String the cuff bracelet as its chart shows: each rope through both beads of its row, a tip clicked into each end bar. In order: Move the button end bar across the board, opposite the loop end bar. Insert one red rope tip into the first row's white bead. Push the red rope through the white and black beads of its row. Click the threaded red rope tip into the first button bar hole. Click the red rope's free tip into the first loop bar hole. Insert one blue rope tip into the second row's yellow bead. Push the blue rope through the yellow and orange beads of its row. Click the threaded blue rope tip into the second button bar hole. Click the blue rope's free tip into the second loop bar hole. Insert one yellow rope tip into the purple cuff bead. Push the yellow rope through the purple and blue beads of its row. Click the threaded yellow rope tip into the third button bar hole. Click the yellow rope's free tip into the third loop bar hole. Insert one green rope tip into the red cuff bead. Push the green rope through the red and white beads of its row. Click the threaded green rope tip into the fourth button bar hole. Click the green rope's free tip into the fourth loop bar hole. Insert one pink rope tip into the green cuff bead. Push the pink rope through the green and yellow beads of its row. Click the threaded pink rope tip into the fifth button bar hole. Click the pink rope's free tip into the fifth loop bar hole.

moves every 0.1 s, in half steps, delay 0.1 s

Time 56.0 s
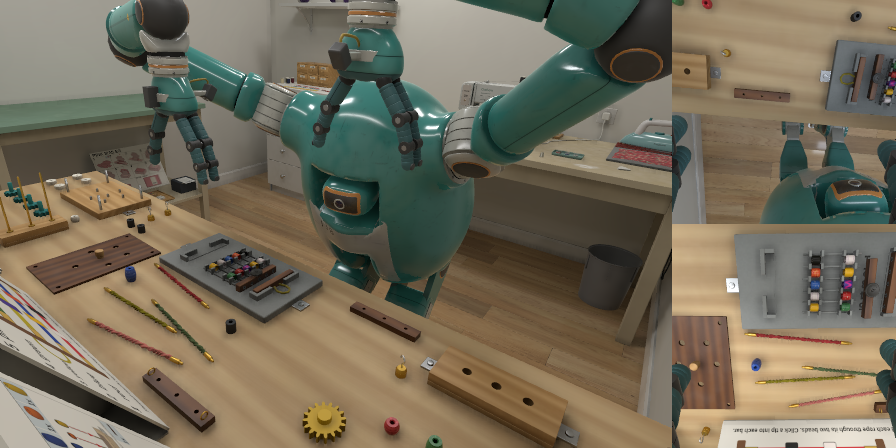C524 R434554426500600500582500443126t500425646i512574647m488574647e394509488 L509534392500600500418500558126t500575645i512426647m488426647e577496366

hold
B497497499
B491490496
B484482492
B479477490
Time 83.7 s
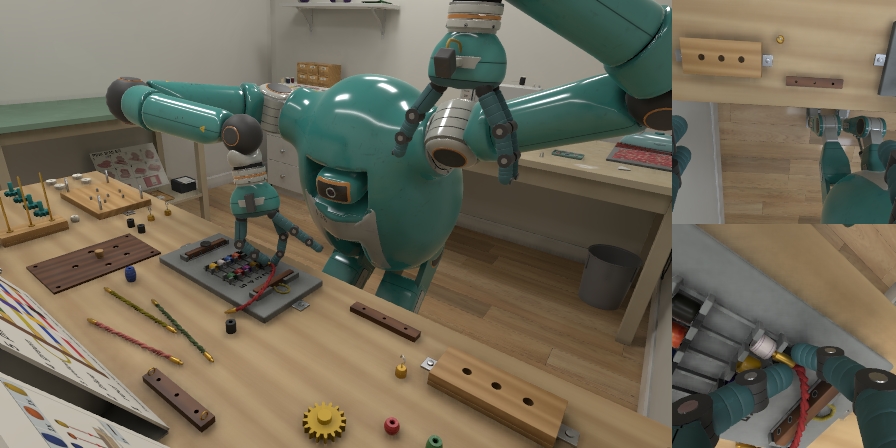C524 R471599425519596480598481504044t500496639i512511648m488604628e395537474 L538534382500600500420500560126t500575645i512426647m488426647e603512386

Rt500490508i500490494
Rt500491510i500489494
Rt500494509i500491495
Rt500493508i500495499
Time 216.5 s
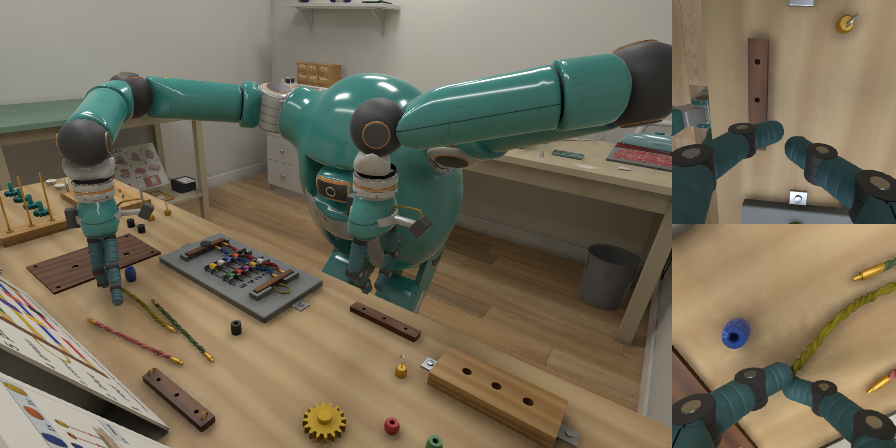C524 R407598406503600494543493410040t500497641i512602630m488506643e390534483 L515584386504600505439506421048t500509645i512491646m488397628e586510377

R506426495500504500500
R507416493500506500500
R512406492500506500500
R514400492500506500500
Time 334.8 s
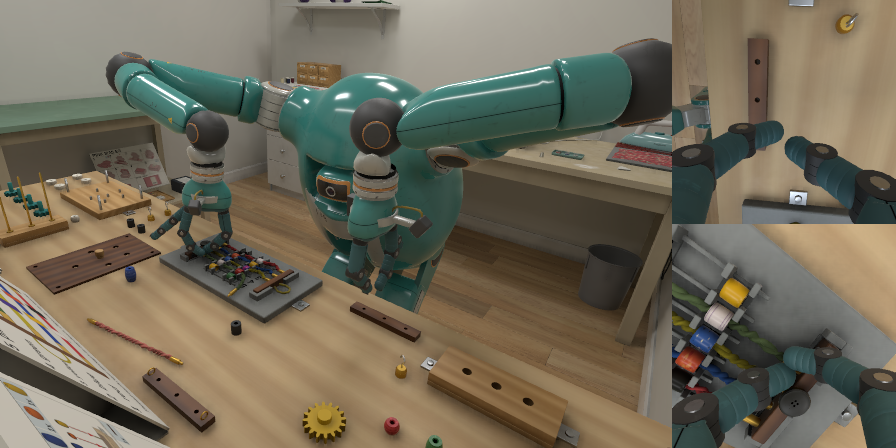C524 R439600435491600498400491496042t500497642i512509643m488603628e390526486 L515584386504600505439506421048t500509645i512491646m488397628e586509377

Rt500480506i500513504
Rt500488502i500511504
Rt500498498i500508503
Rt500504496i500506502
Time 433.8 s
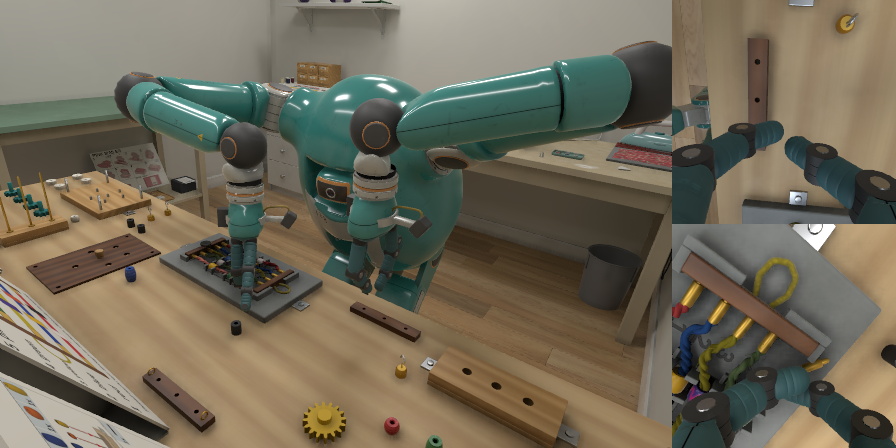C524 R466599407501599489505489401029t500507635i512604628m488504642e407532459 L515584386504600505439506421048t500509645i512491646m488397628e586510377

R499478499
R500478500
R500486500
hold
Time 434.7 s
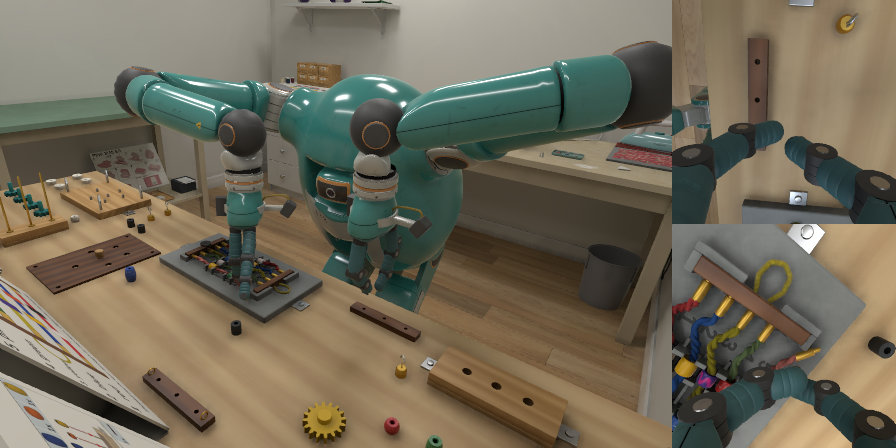C524 R465595406501599489505489401043t500498637i512604628m488514646e407530460 L515584386504600505439506421048t500509645i512491646m488397628e586510377

Rt500491502
Rt500494501
Rt500496502
Rt500495504
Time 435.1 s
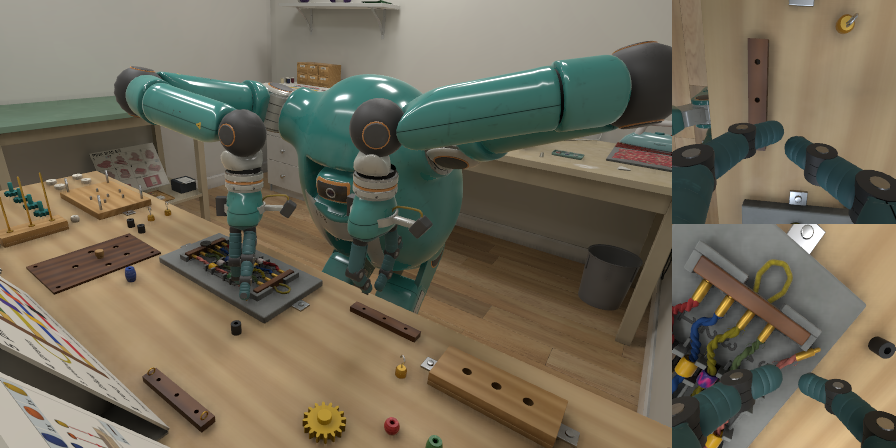C524 R465595406501599489505489401058t500485642i512604628m488518647e407530460 L515584386504600505439506421048t500509645i512491646m488397628e586510377

Rt500494505
Rt500494505
Rt500496503
hold
Rt500508501m500491500
Rt500510500m500490500
Rt500508500
hold
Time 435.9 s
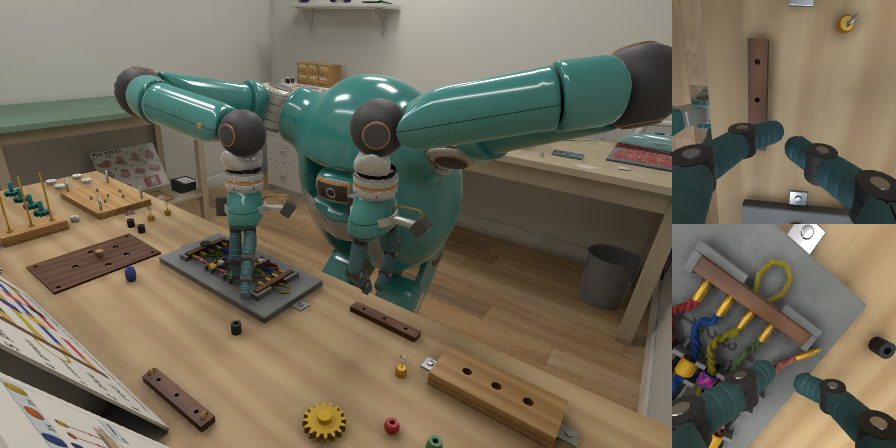C524 R465595406501599489505489401051t500489646i512604628m488510647e407530460 L515584386504600505439506421048t500509645i512491646m488397628e586510377

hold
hold
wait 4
R484492498500490500500
R470488498501482501500
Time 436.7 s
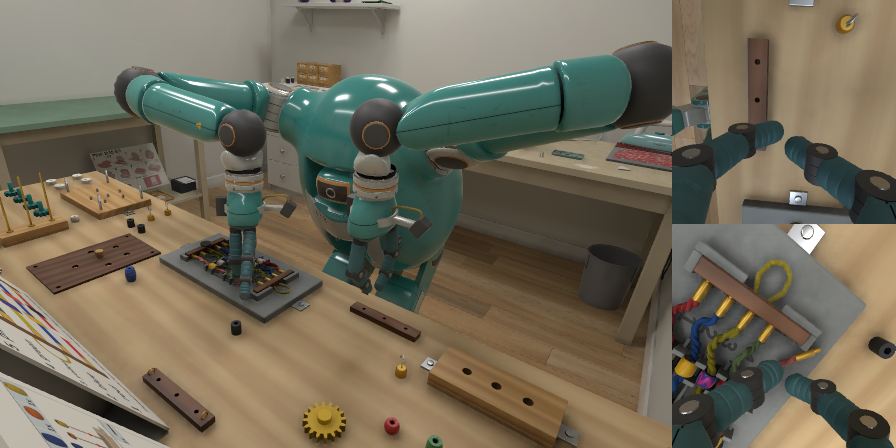C524 R465595406501599489506489401048t500491646i512604628m488508647e406530460 L515584386504600505439506421048t500509645i512491646m488397628e586510377

R476490498
R493496498500496500500
hold
hold
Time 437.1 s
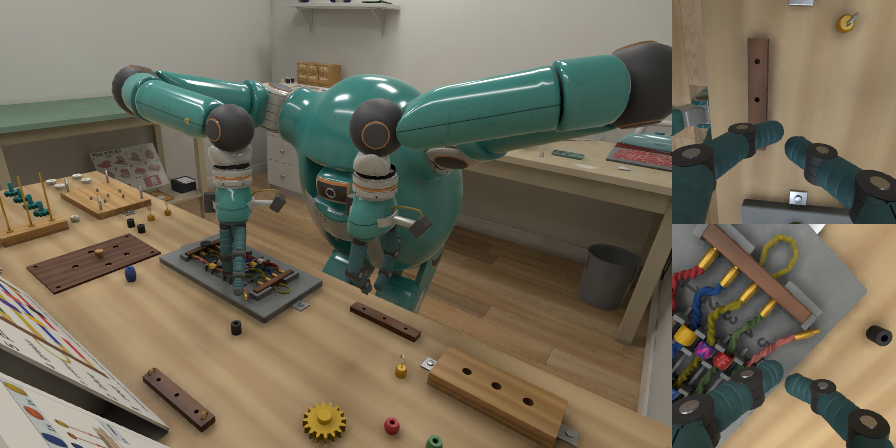C524 R461593406502599490514490401048t500491646i512604628m488508647e405530462 L515584386504600505439506421048t500509645i512491646m488397628e586510377

R504506496500516500500
R509510492500532500500
R513512490499538501500
R513512490499538501500
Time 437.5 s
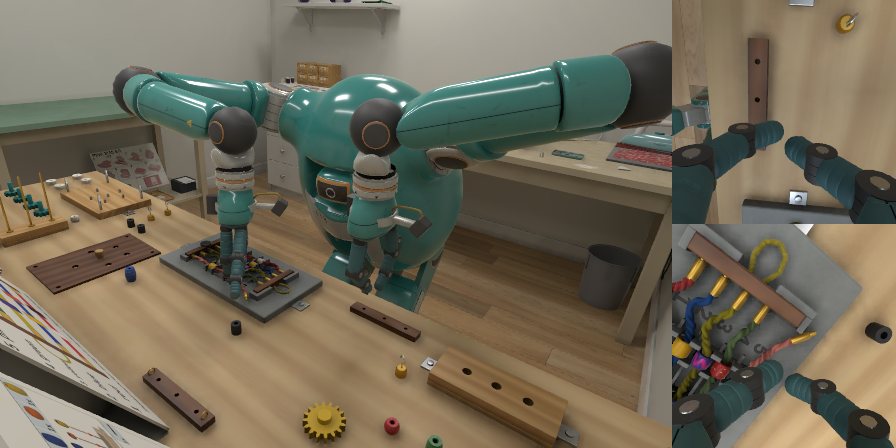C524 R463594405500599490499490401048t500491646i512604628m488508647e407530460 L515584386504600505439506421048t500509645i512491646m488397628e586510377

R512512492500536500500e515496486
R510512490499538499500
R510510490499538499500
R510512493500534500500
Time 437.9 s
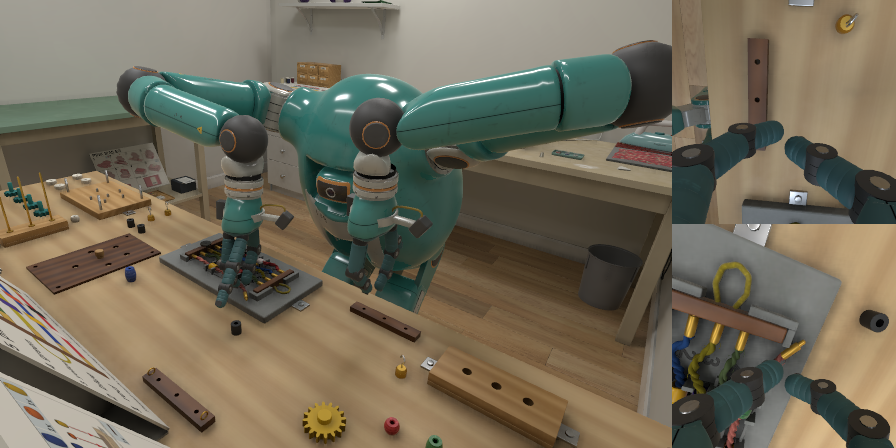C524 R465597403497599490470489405048t500491646i512604628m488508647e410530456 L515584386504600505439506421048t500509645i512491646m488397628e586510377

R507514496500522500500
R503514497
R499510499500490500500t500501499
R499506499500478500500t500503498
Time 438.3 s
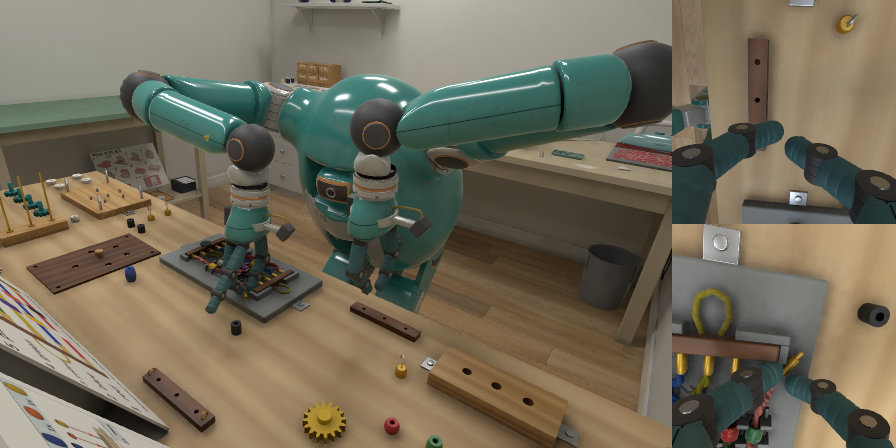C524 R466599402496599490459490410048t500491645i512604628m488508647e411532455 L515584386504600505439506421048t500509645i512491646m488397628e586510377

R496506498500474500500t500505496
R496506498499474501500t500506496
R496506498499482501500t500506496
R499504499t500505498
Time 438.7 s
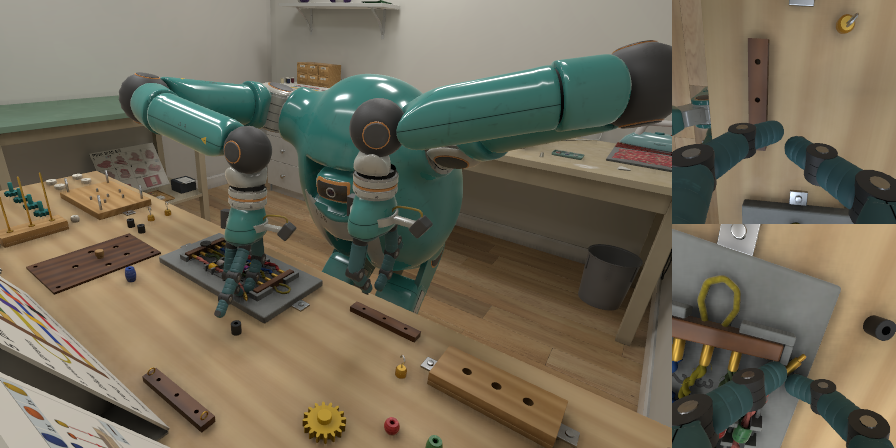C524 R466600402497599489475489404044t500495642i512604628m488508647e410533456 L515584386504600505439506421048t500509645i512491646m488397628e586510377

Rt500503500m500501500
R501504499t500501502m500502500
Rt500499502
Rt500498502m500502500
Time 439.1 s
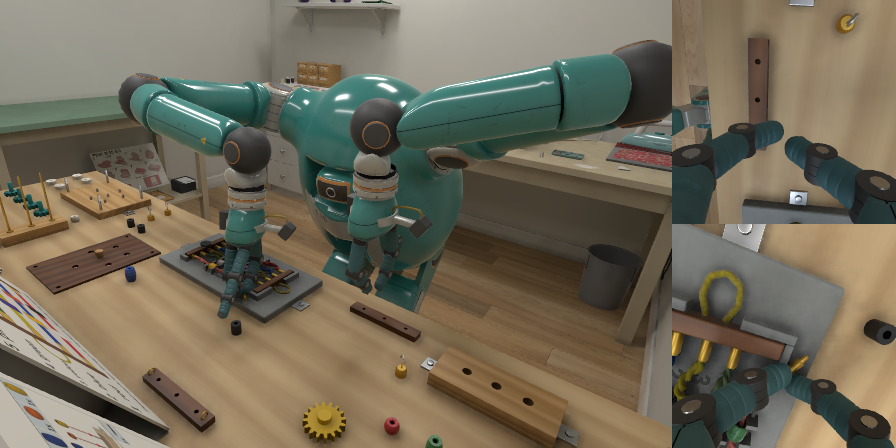C524 R466600402497599489477489403042t500497642i512604628m488508647e410533456 L515584386504600505439506421048t500509645i512491646m488397628e586510377

Rt500497501m500501500
Rt500497499m500499500
Rt500502496m500493497
Rt500505495
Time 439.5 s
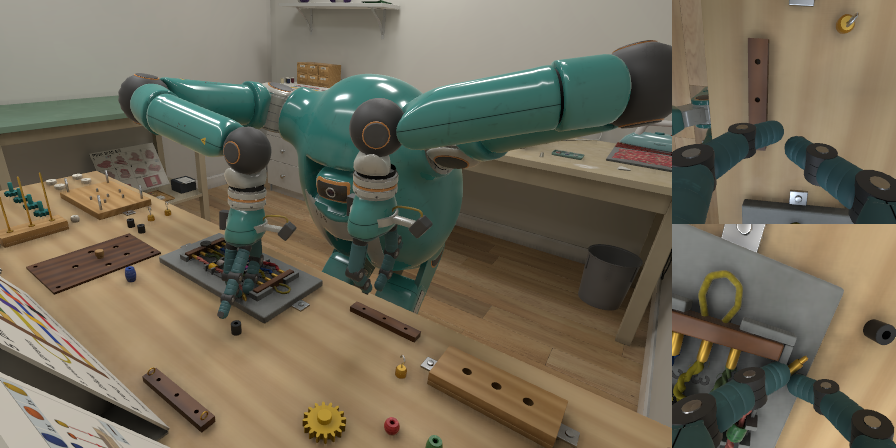C524 R466600402497599489477489403044t500495642i512604628m488509646e410533456 L515584386504600505439506421048t500509645i512491646m488397628e586510377

Rt500510493m500489494
Rt500513492m500488492
Rt500515492m500486491
Rt500517492m500485491
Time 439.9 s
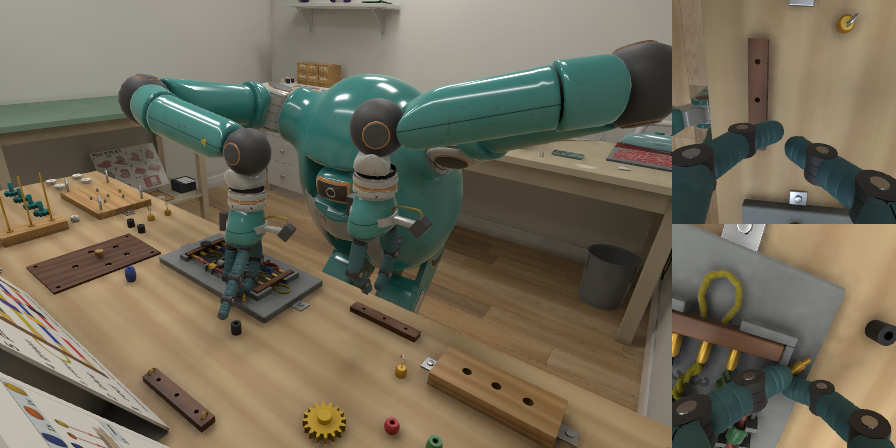C524 R466601402497599489477489403040t500497639i512604628m488505643e410533456 L515584386504600505439506421048t500509645i512491646m488397628e586510377

Rt500519491m500483490
Rt500520489m500482491
hold
hold
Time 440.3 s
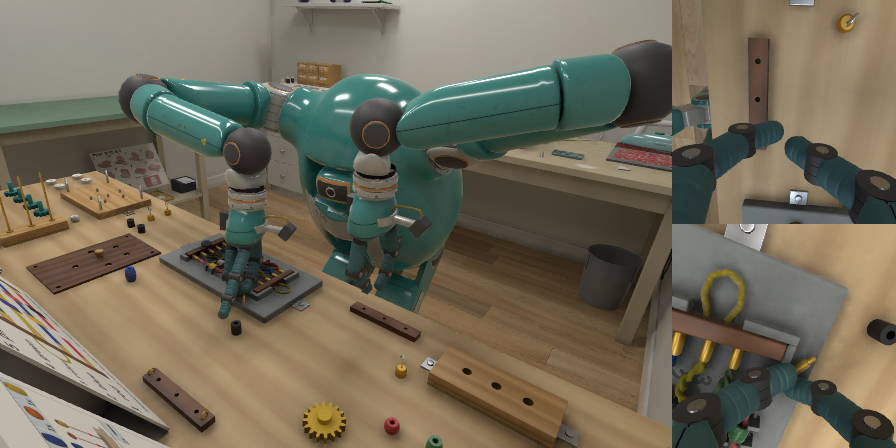C524 R466601403497599489477489403038t500500641i512604628m488507644e410533456 L515584386504600505439506421048t500509645i512491646m488397628e586510377

hold
Rt500513490m500486491
R500502494t500514490m500485491
hold
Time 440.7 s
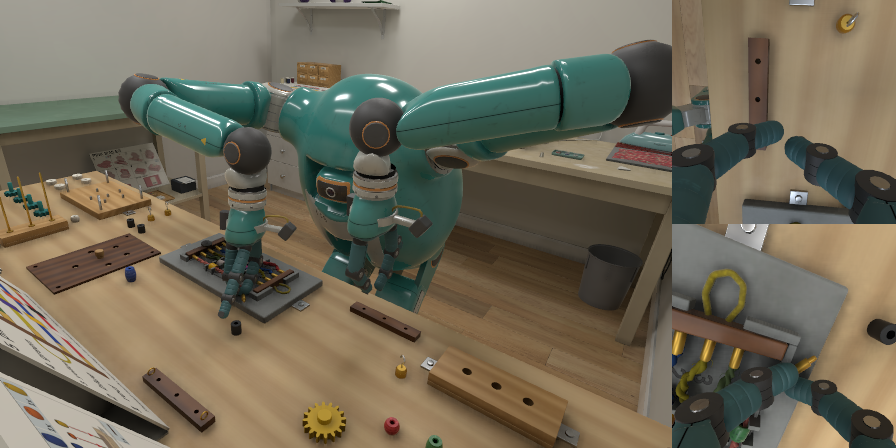C524 R466601403497599489477489403037t500501641i512604628m488507644e410533456 L515584386504600505439506421048t500509645i512491646m488397628e586510377

hold
hold
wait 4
R500498500500492500500
R497494506500484500500
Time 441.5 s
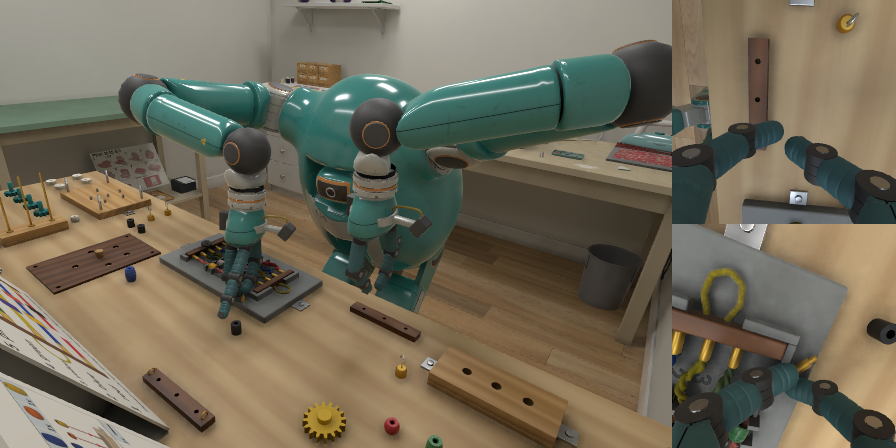C524 R465601403497599489477489403037t500501641i512604628m488507644e410533456 L515584386504600505439506421048t500509645i512491646m488397628e586510377

R497494511500470500500e491490511
R498496516500458500500 Le500500500
R497498517500452500500
R498502518501452499500
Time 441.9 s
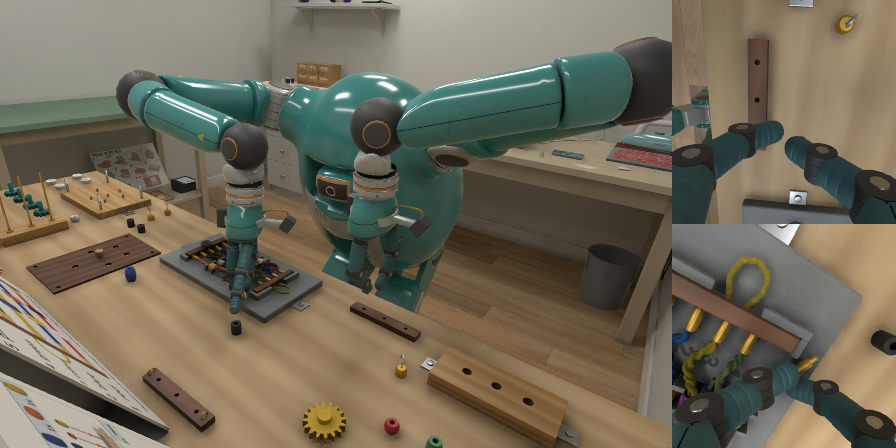C524 R465600405500599489503489401037t500501641i512604628m488508644e407533459 L515584386504600505439507421048t500509645i512491646m488397628e586510377

R501498516500460500500
R505502514500470500500
R508502512500492500500t500513490
R511504509501512499500
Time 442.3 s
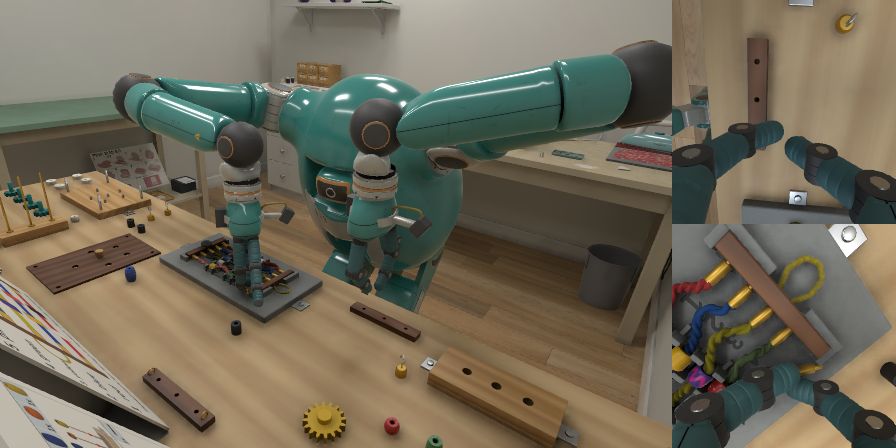C524 R465600408503599489528489405037t500502641i512604628m488507644e405533461 L515584386504600505439506421048t500509645i512491646m488397628e586510377

R508502503500514500500
R503500500
hold
hold
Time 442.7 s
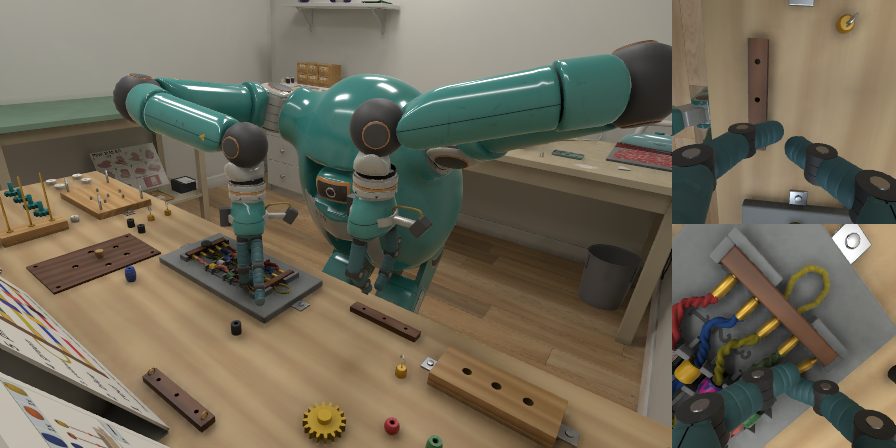C524 R466600409502599489522489403037t500502641i512604628m488507644e405533460 L515584386504600505439506421048t500509645i512491646m488397628e586510377

Rt500479510m500506502
Rt500466512m500509503
Rt500463511m500513504
Rt500470506m500506502
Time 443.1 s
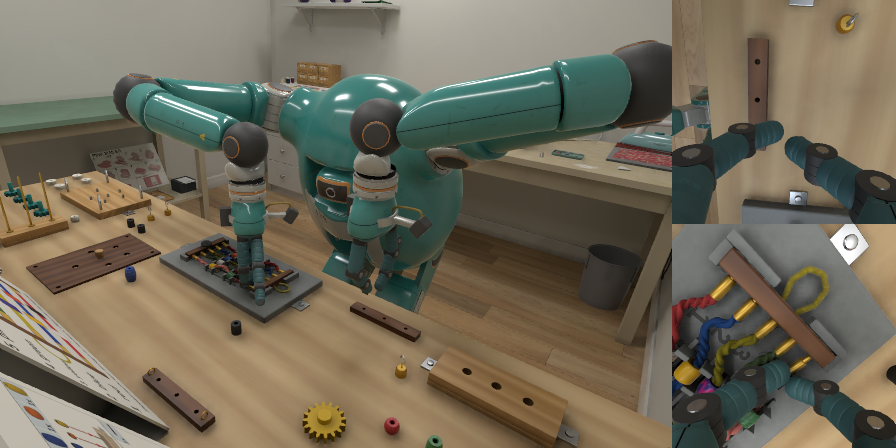C524 R467599409502599488521488403053t500488648i512604628m488513646e406533460 L515584386504600505439506421048t500509645i512491646m488397628e586510377

R497510506503500500500t500479503m500498499
Rt500485502m500494498
hold
hold
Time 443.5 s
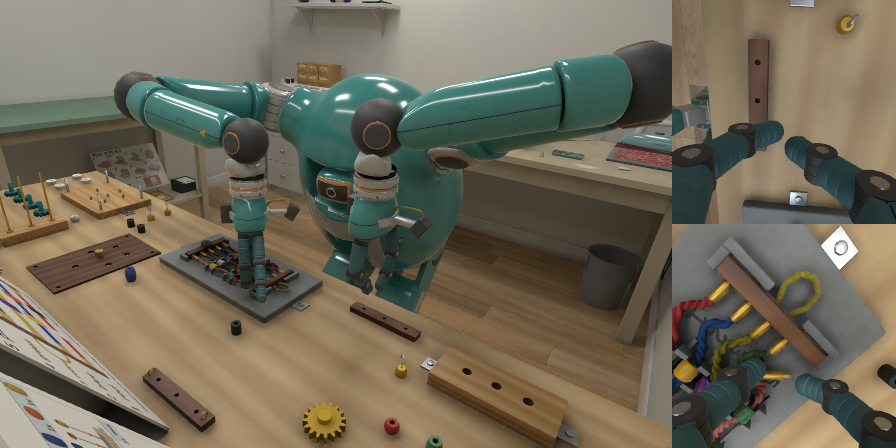C524 R467598408503599489522488403063t500478650i512604628m488513645e406533460 L515584386504600505439506421048t500509645i512491646m488397628e586510377

hold
R494494505e500488503
R494476505501502501500
R493474504500516500500t500490501
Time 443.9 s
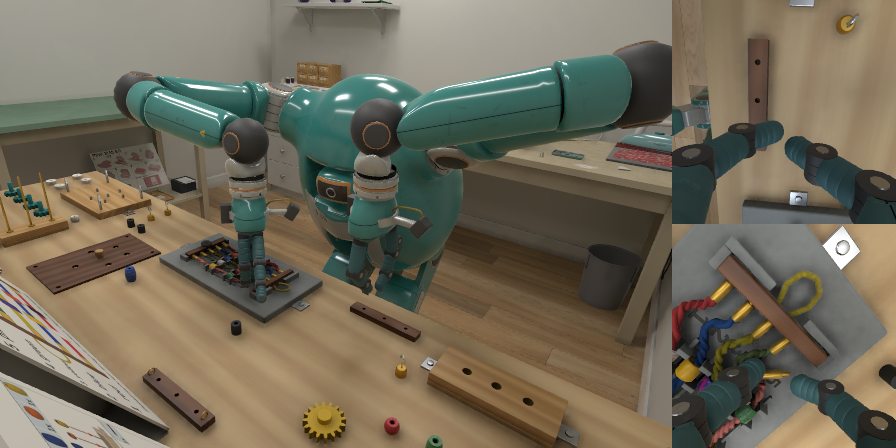C524 R467597409503599489521489403067t500474651i512604628m488512645e406530461 L515584386504600505439506421048t500509645i512491646m488397628e586510377

R494486505500530500500m500499501
R494494505500534500500
R493496504500536500500m500498501
R491496503500538500500
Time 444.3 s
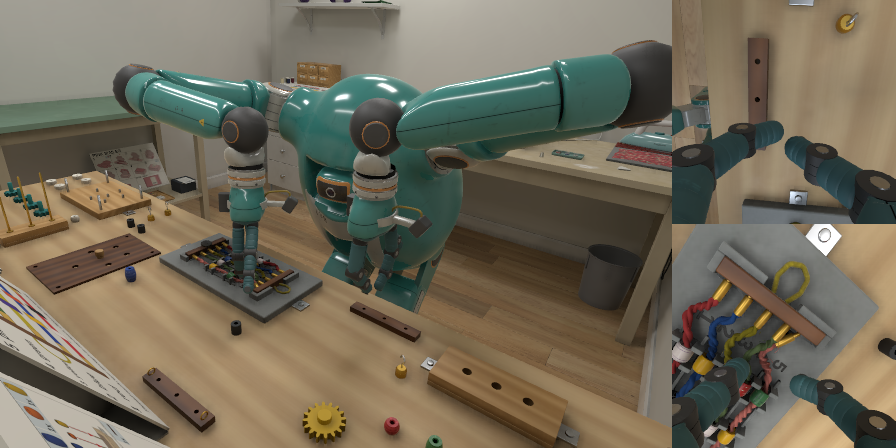C524 R465594410500599489500489401075t500466652i512604628m488511646e405529461 L515584386504600505439506421048t500509645i512491646m488397628e586510377

R494496503500536500500
R494498503500536500500e503490500
R493498504500536500500
R493496504500536500500
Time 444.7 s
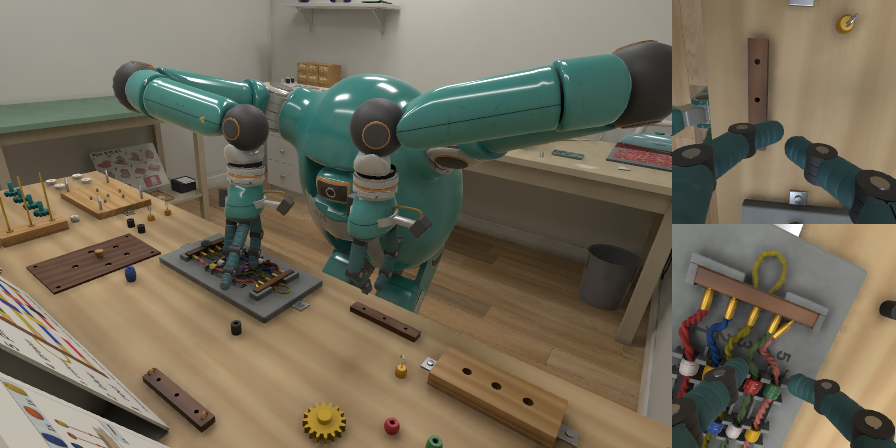C524 R464593410497599489473489404074t500465652i512604628m488510646e406527462 L515584386504600505439506421048t500509645i512491646m488397628e586509377

R494498503500534500500
R497498500500522500500
hold
hold
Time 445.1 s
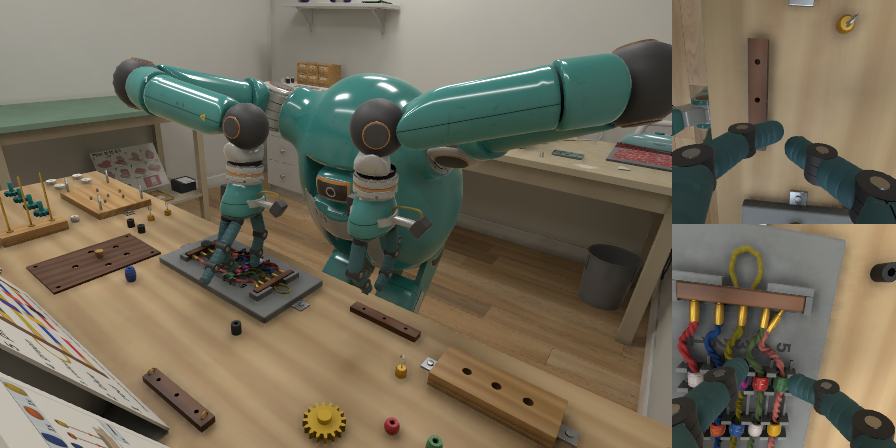C524 R463593411495599490454489412074t500465652i512604628m488509646e406526462 L515584386504600505439506421048t500509645i512491646m488397628e586510377

hold
Rt500519496m500499501
Rt500523495
Rt500521495m500499500
hold
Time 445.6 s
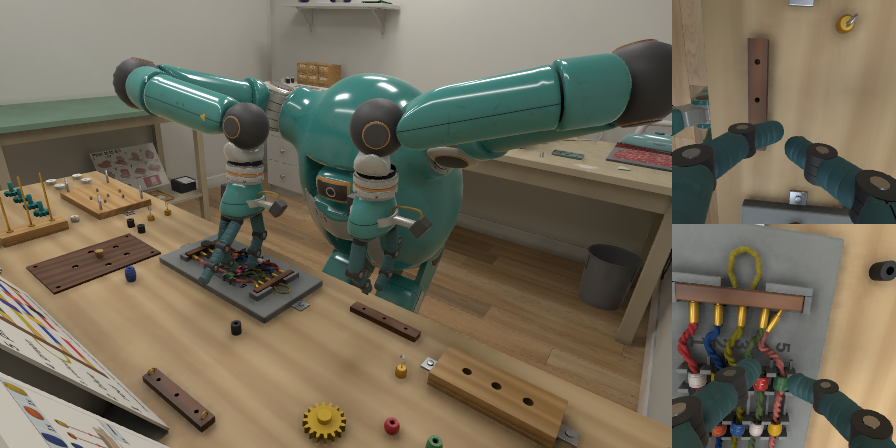C524 R463593411495599490454489412056t500483648i512604628m488509647e406526461 L515584386504600505439506421048t500509645i512491646m488397628e586510377

Rt500505498
hold
hold
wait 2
R501502501503484500500
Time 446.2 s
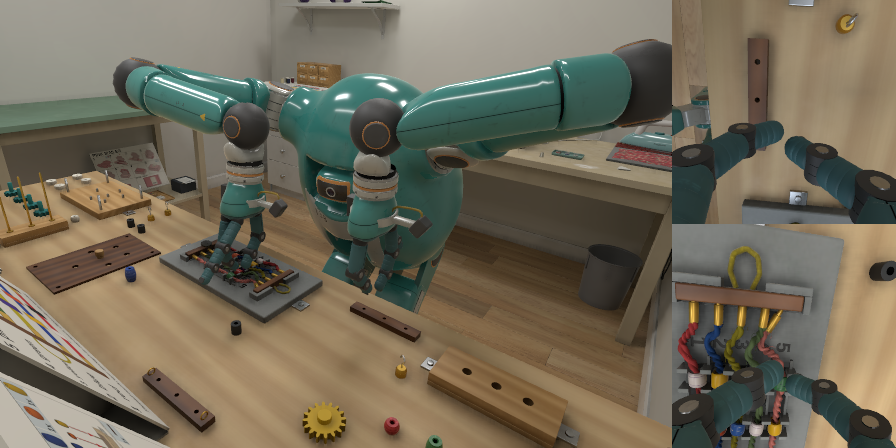C524 R463593411495599490455489412048t500491645i512604628m488508647e406526461 L515584386504600505439506421048t500509645i512491646m488397628e586510377

R504504504506468500500
R504504504506464500500
R504504504504462499500e497502500
R504504504504462499500
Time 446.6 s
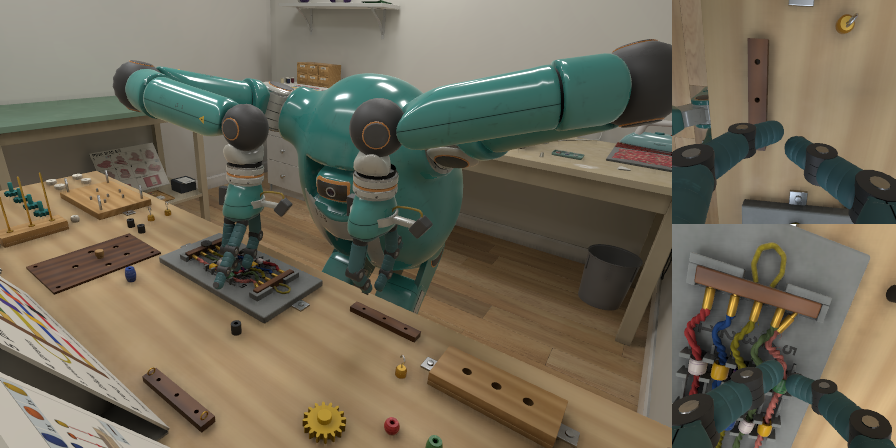C524 R464594412498600493479492403048t500491645i512604628m488508647e406528461 L515584386504600505439506421048t500509645i512491646m488397628e586510377

R503502503506464500500
R503504503506464500500
R504504504504464499500
R504504504504464499500
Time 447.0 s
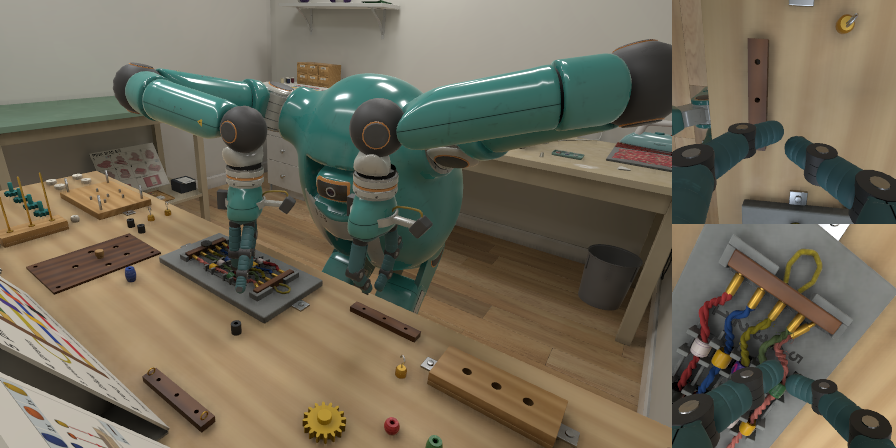C524 R464594413500600496506496400048t500491645i512604628m488508647e406529461 L515584386504600505439506421048t500509645i512491646m488397628e586510377

R506504503506462500500
R504504502506462500500
R503504503504466502500
R503512503503476500500
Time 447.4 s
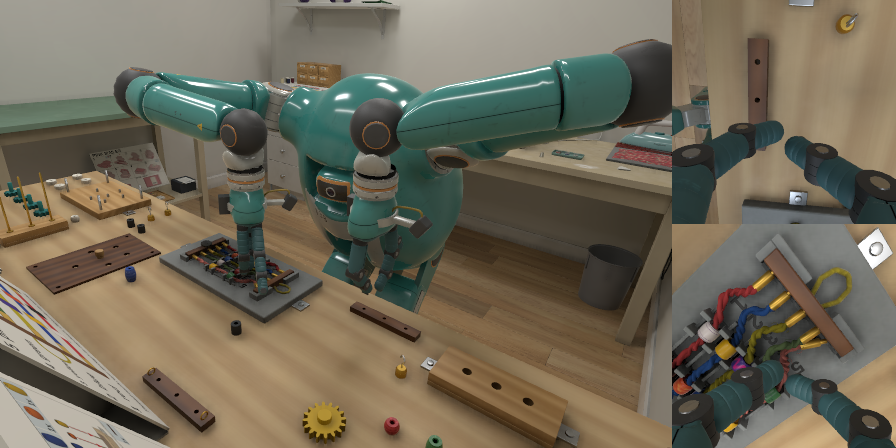C524 R465595413500600499533500406048t500491645i512604628m488508647e406531460 L515584386504600505439506421048t500509645i512491646m488397628e586510377

R503518503501486499500e504502496
R501518501e503500497
R500512500e501504499
R500512500e499510499 Le500502500
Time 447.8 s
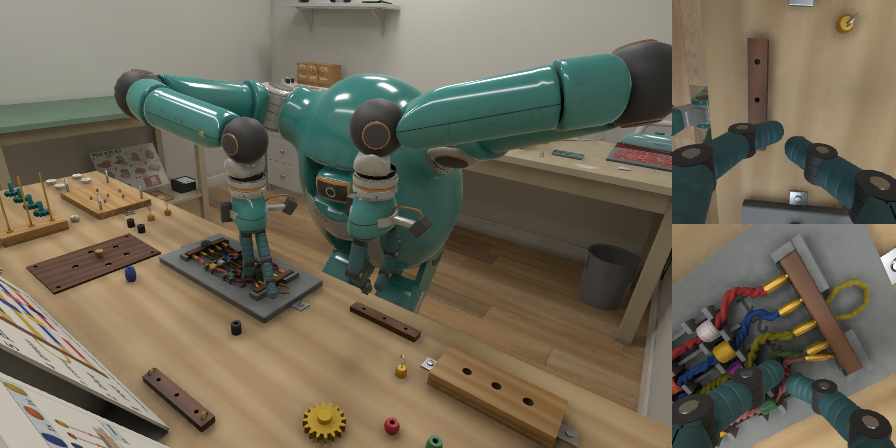C524 R466598414500600500539500408047t500492645i512604628m488508647e407532459 L515584386504600505439506421048t500509645i512491646m488397628e586509377

R499514499
hold
hold
hold
